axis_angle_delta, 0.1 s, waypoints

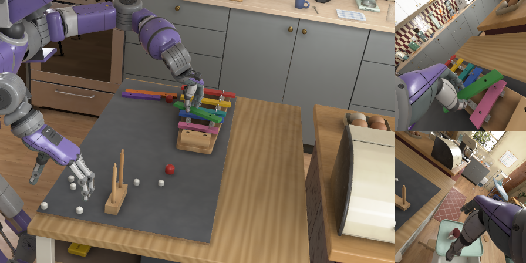R 388 -434 1097, 0 0 -100, 100 0 0, 96, tips 15 -12 123, 21 106 124, 4 106 125, -13 107 122. L 566 277 975, 0 0 -100, -39 -92 0, 23, tips 14 -28 124, 24 -66 125, 6 -66 125, -11 -42 58. Base. Camera 723 -1346 1767, -7 88 -48, 98 14 12

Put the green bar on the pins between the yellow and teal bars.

right position: 0.0 0.0 0.0
left position: 0.2 4.8 0.3; rotation: 0.05 0.01 1.00 9.5; gripper: 0.8; thumb: 0.1 -0.8 -0.2; index: 0.0 0.3 -0.1; middle: 0.0 0.4 -0.1; ring: 0.0 0.0 0.0
base: 0.0 0.0 0.0
